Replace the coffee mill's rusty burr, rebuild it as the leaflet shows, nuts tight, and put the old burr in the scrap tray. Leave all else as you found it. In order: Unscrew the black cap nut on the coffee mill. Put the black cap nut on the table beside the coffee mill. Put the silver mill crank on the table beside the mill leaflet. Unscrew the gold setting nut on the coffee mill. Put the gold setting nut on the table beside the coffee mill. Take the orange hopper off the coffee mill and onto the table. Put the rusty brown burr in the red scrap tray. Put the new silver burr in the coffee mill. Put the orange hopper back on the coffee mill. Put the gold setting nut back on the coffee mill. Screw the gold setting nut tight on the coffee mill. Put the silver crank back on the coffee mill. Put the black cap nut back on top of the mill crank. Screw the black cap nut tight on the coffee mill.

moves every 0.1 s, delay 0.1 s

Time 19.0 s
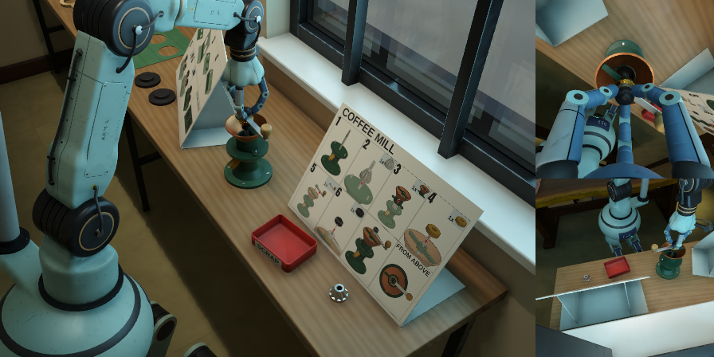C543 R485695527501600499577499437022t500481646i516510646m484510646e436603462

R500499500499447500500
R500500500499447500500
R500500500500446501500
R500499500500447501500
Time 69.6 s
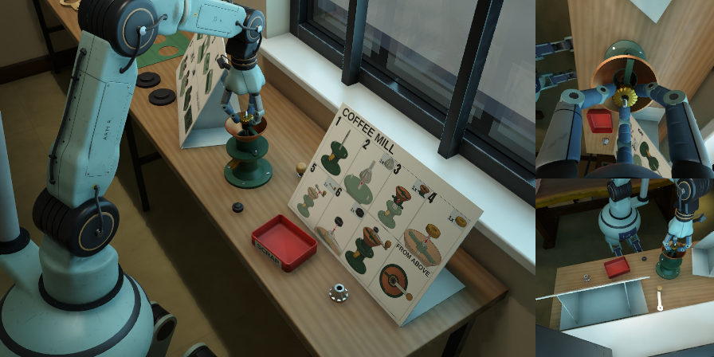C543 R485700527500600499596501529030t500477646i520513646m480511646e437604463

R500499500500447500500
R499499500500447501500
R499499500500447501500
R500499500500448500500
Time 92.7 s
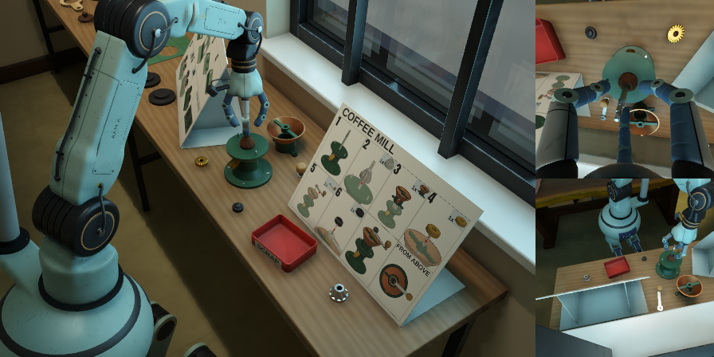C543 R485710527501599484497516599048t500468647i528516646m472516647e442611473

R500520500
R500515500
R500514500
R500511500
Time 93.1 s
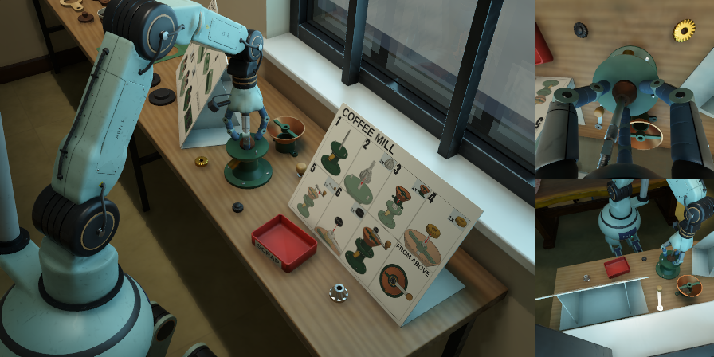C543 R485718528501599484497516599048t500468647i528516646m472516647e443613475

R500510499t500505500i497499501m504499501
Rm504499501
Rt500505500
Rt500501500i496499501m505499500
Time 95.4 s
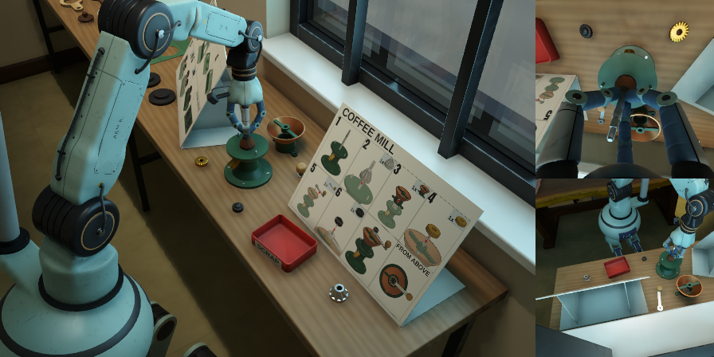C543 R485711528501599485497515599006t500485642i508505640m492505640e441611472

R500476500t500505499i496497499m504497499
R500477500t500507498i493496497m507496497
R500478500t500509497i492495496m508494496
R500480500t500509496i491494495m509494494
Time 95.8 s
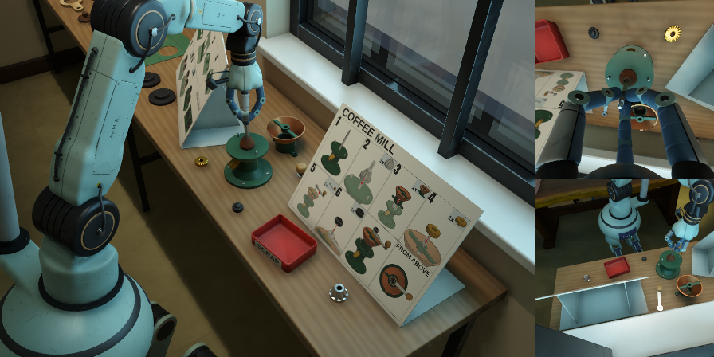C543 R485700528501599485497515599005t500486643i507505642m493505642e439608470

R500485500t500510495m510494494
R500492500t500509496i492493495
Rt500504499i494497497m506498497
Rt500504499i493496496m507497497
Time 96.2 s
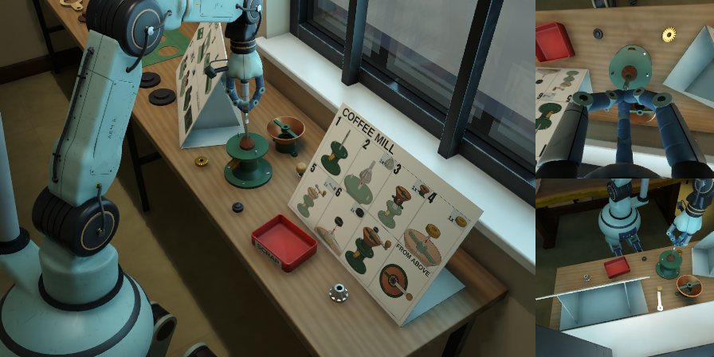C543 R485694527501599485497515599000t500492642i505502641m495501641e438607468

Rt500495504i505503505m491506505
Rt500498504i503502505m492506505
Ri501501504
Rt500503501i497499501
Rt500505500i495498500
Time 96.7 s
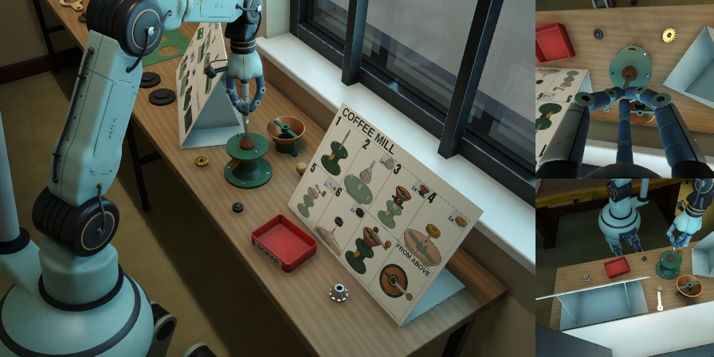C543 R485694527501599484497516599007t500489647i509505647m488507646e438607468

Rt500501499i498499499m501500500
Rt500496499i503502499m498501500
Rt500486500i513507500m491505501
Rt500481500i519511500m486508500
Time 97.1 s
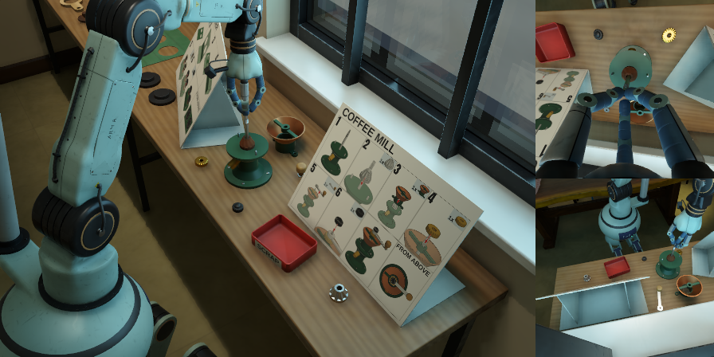C543 R485694527501599484497516599007t500489647i507504647m487508646e438607468

Rt500484500i517510500m488507500
hold
hold
Ri502501500
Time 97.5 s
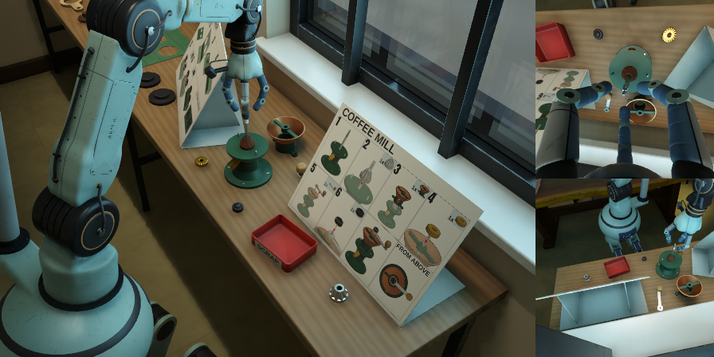C543 R485694528501599484497516599045t500469647i526515647m473515647e438607468

R500501500
R500509500
R500520500
R500531500
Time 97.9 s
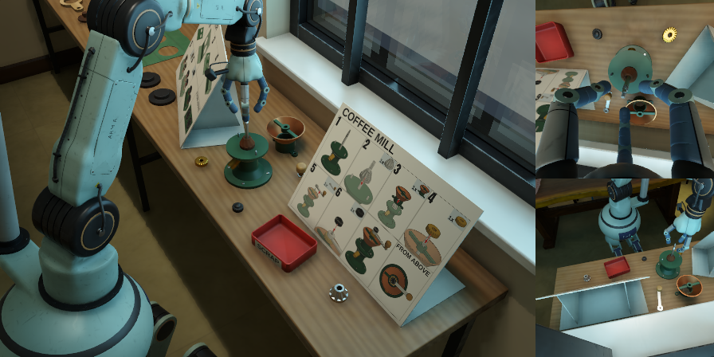C543 R485697527501599484497516599047t500469647i527516647m473516647e439608469

R500537500
R500537500
R500531500
R500524499
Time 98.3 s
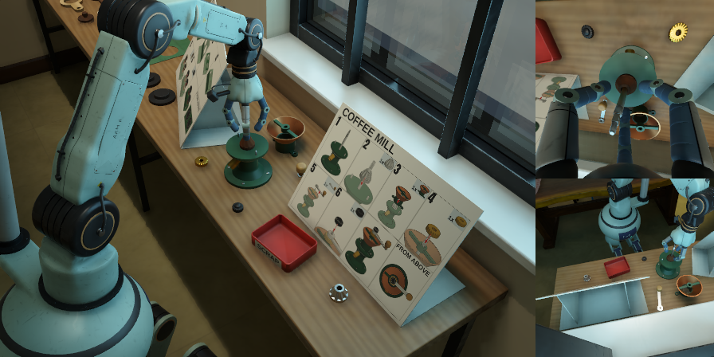C543 R485712528501599484497516599047t500469647i527516647m473516647e441611473

R500517499
R500513500
R500511500
R500508500
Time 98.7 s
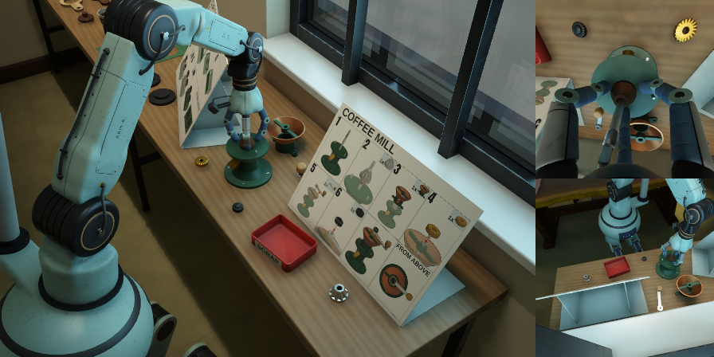C543 R485719528501599485497515599046t500469647i527515646m473515646e443613475

Rt500505500i496499501m504499501
hold
Rt500505500
Rt500499500i496499500m505498500
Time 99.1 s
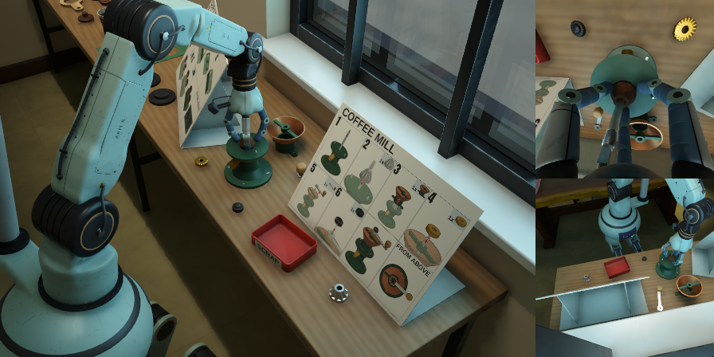C543 R485719528501599485497515599041t500473647i525513646m474514647e443613475

Ri496499500m505498500
Ri496499500m505498500
Ri496499500m500501500
Rt500501499i500501500m501501500
Rt500506498i495498498m506498498
Rt500510497i490495496m511494496
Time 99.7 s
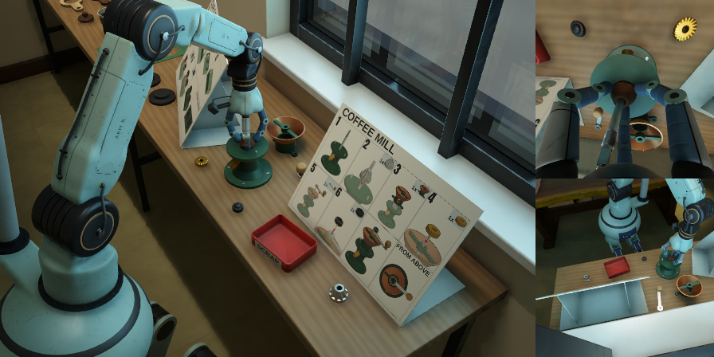C543 R485719528501599485497515599035t500473646i522512646m478512646e443613475

Rt500511496i487493494m514492494
hold
Rt500509497
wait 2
R500504499
R500500499
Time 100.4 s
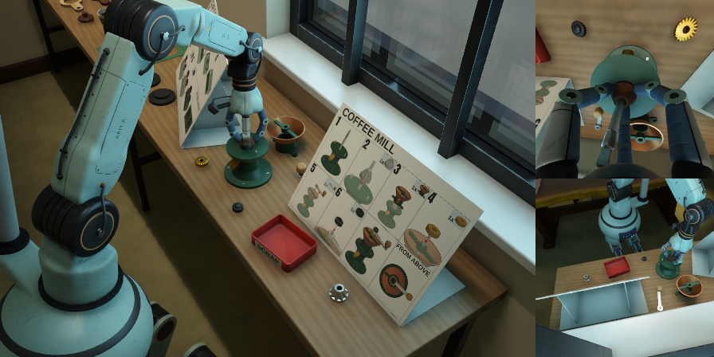C543 R485719528501599485497516599033t500474646i521511645m479511646e443613475

R500498500
R500494500
R500487500
R500481500
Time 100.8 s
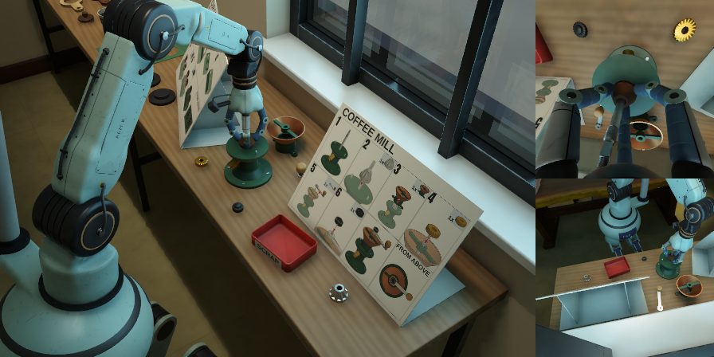C543 R485717528501599484497516599032t500474646i521511645m479511646e443613475

R500478500
R500476500
R500476500
R500477500
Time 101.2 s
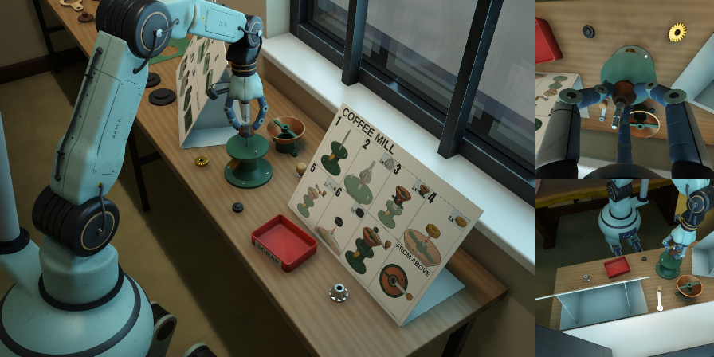C543 R485708528501599485497515599032t500474646i521511645m479511646e441610472

R500476500
R500477500
R500479500
R500483500
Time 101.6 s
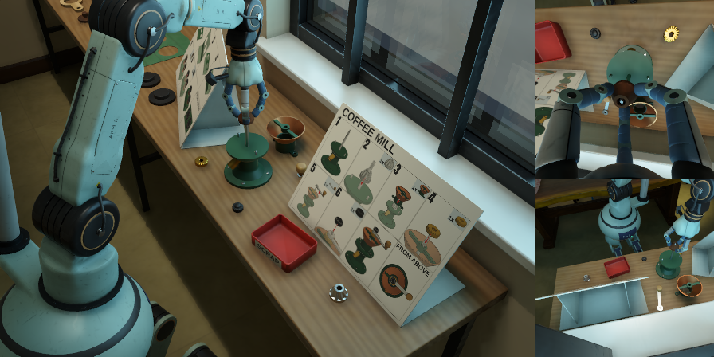C543 R485697528501599485497515599032t500474646i521511645m479511646e439608469

R500490500
hold
hold
hold
R500493500i487495495m513494494
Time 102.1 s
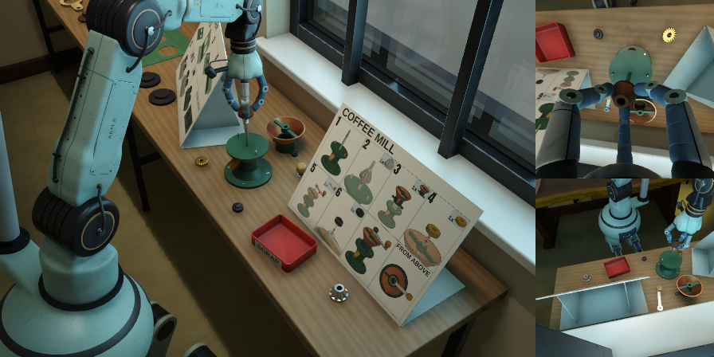C543 R485694527501599484497516599032t500474646i521511645m479511646e438607468

R500487499
R500490494
R500497490
R500504493
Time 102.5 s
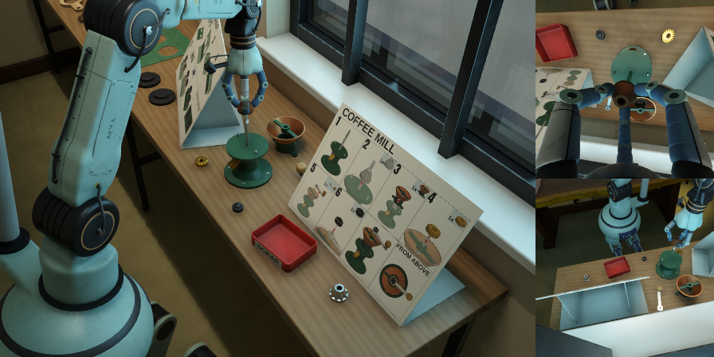C543 R485691526501599484497516599032t500475646i521512645m480512646e438606467

R500510497
R500512500
R500514500
R500512500t500511496i488495496m511495496
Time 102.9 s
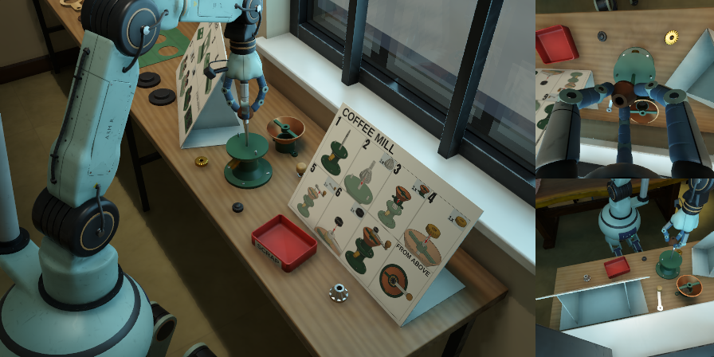C543 R485693525501599485497515599032t500473646i520511645m480511645e437606466

hold
Rt500513495i490494496m510495496
Ri494496498m506496498
R500497500t500506499i496497499m506495498
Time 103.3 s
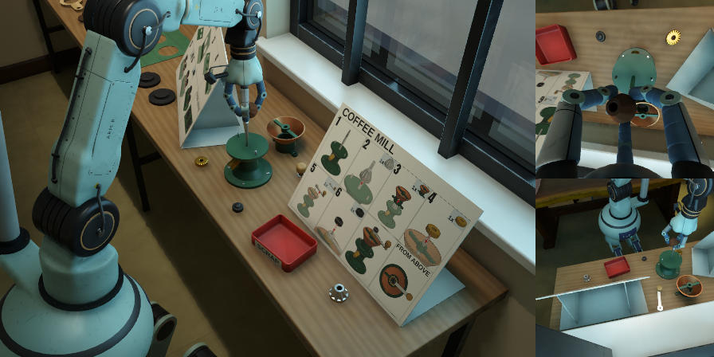C543 R485696524501599484497516599016t500481644i513508643m488507642e438606467

R500487500m507495497
R501478498t500505499m507494496
R505487483t500506498i496498499m508494496
R511502466
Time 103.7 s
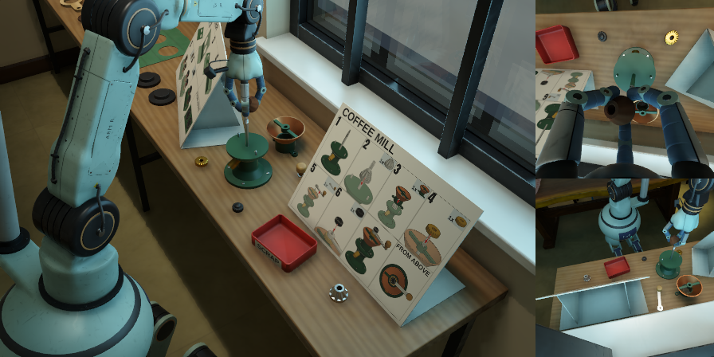C543 R485691524501599485497516599011t500483644i511506643m490507643e437605465

R515514454i496498499m506495497
R516521449t500504499i494497498
R516525448m504495498
R516526449t500505498m505495497
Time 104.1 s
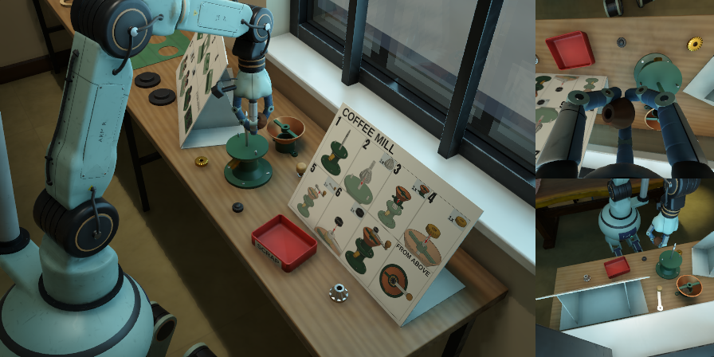C543 R491696506500599485497515599004t500486643i508504642m494504641e435602457

R516527449t500505499i495497498m506495497
R516528449i495498497m507496496
R516529450i494498497m507495496
R515531452t500505498i494498497m508495495
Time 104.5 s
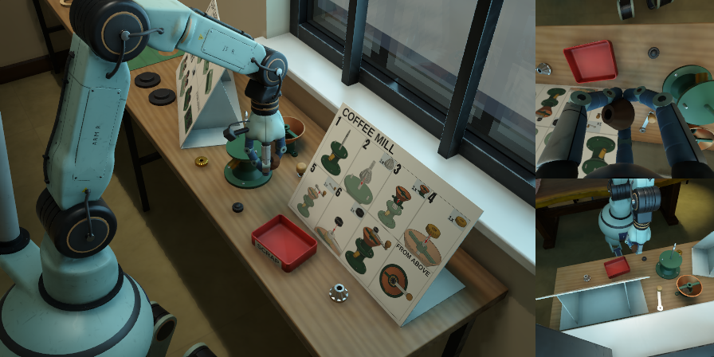C543 R498709483500599485497515599001t500488644i507503642m494503642e436600452

R514532454
R513532459m509495495
R509528471i494497497
R505522484
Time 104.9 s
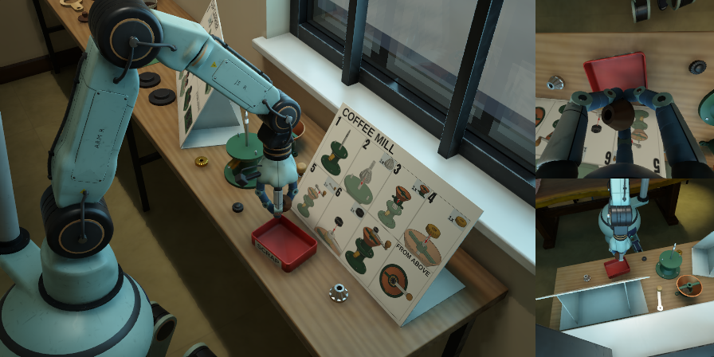C543 R504722463500599485497515599000t500489644i506502642m494503642e443603451

R503512493m509495495
Ri493498497
Rm510495494
Ri493498496
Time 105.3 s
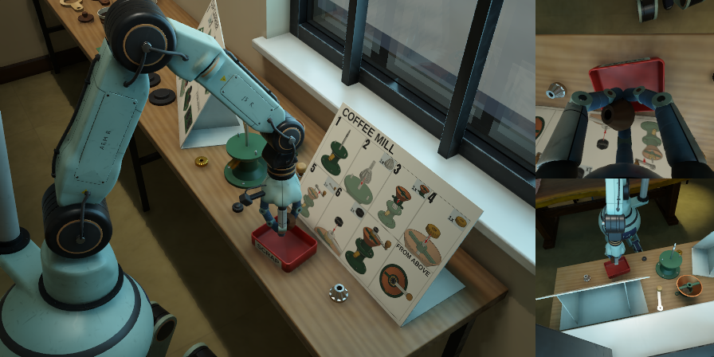C543 R506729459500599485497515599000t500489644i507502643m495502642e447605451

R500501500t500505499
R499505499
R498510499
R498516499499500500500i492497496m511495493
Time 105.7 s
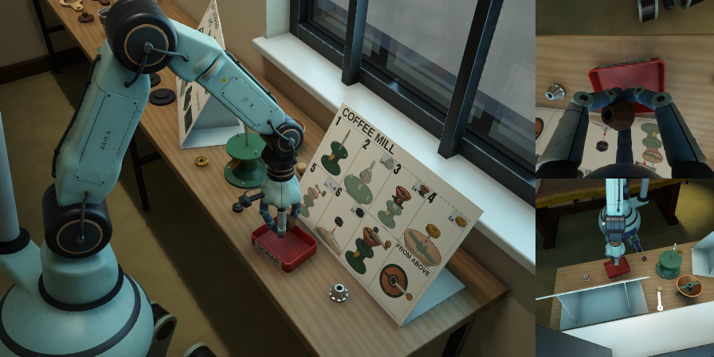C543 R505730459501599485497515599000t500489645i507502643m495503642e448605452

R499520499t500505498
R500520500m512495493
R499518500
R499513500m512494493
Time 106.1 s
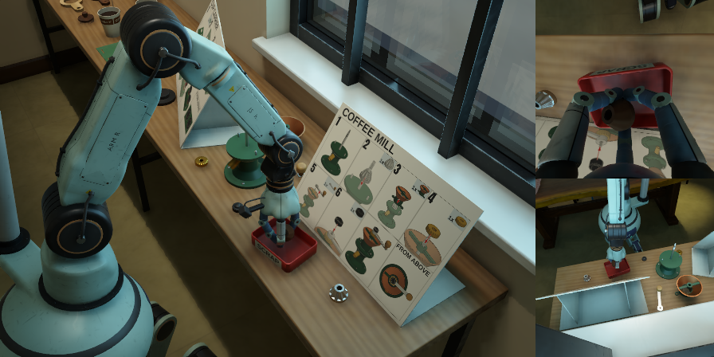C543 R505739458500599484497516599000t500489645i507502643m495503642e453608454

R499509500t500504499i493498497m509496495
R500505500t500501499i498499499m503499498
Rt500499500i501500500m499501500
Rt500497500i503502500m497501500
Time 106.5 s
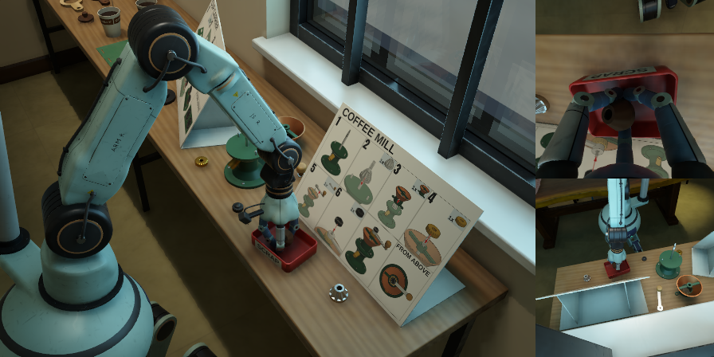C543 R505742458500599484497516599001t500489645i507502644m494503643e456610455

Rt500496500i504502500m497502500
Ri503502500
Rt500498499m499501499
hold
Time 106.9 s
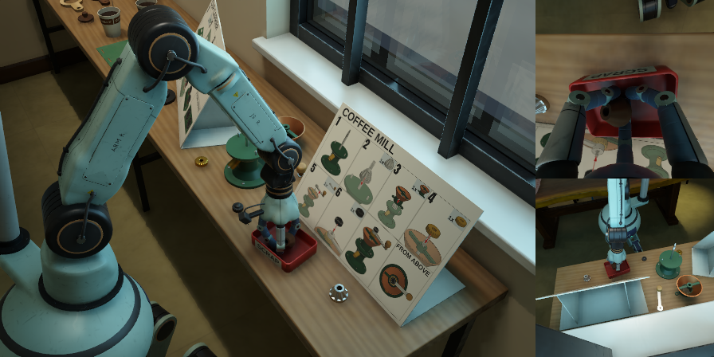C543 R505742458500599484497516599010t500484646i511504644m491506644e456610455

Rt500497500i504503501m496501500
Rt500496501i505504501m493503502
Ri506505502m493504503
Rt500498501m495503503
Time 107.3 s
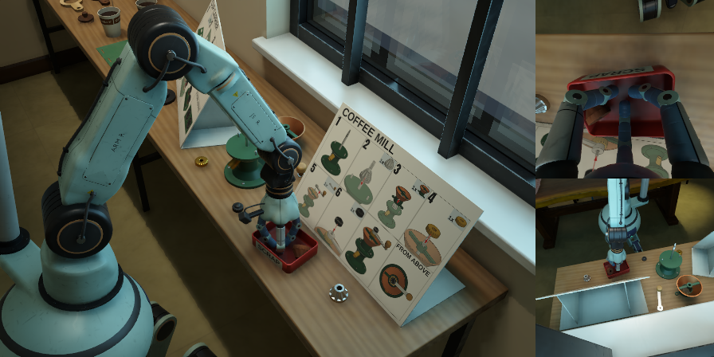C543 R505742458501599484497516599018t500481645i515507645m486508644e456610455

Rt500496501i505504502m494503502
hold
R500501500i505503501m495503501
Ri504503501
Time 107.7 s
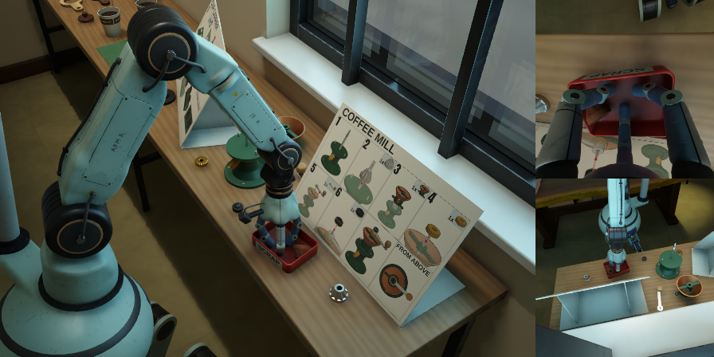C543 R505742458501599484497516599028t500477647i519510646m481511646e455610455

Rt500497500i507505501m494504501
Ri507505501m494504501
Ri507505501m494504501
Rm495503502
Rt500497500i507505502m493504502
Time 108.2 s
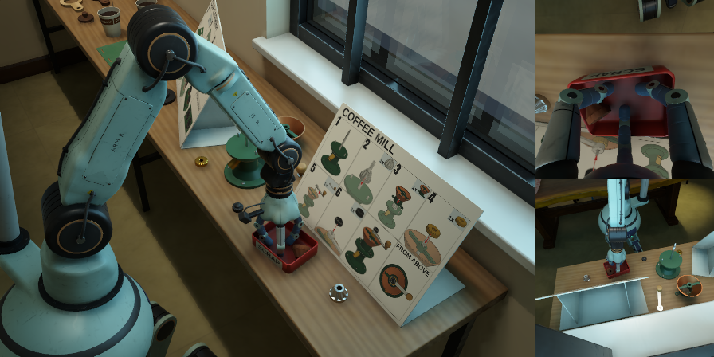C543 R505742458501599484497516599036t500474647i523513646m477513646e455610455

Rm493505502
Rt500495500i508506501m491506501
R500503500t500497500i508505501m491506501
Ri508505501
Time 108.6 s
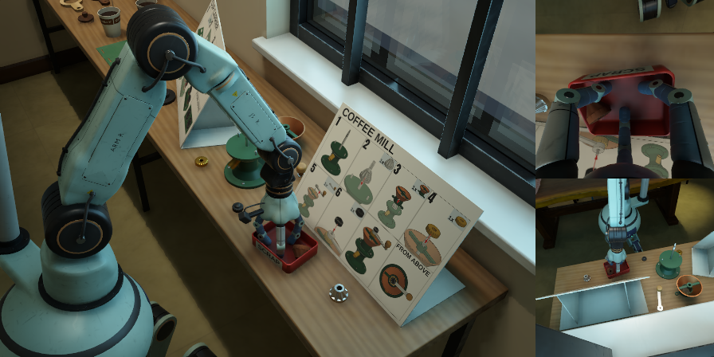C543 R505742458501599484497516599045t500470647i526515646m474515646e455610454

hold
Ri508504502m492504502
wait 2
R500496501
R500487501i508504503
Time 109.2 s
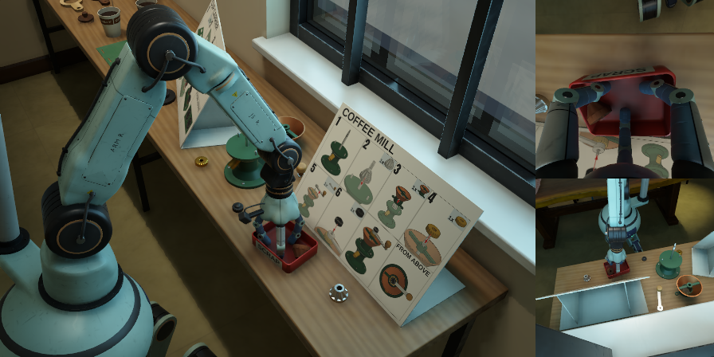C543 R505742458501599484497516599047t500469647i527516646m473516646e455610454

R500478500i500500501
R502472498i495497499m502499500
R512475488501503500500i494496498m505497499
R524481477502506500500m506497499
